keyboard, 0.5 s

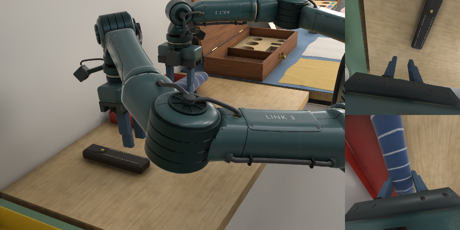R 6 451 1122, -1 100 -1, 87 0 -49, 48. L -89 400 752, 8 100 -5, 48 0 88, 30. Base. Camera 513, -2 43 90, 100 4 0

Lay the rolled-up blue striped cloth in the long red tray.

R> a48 f12 w26 i2 j3 x10
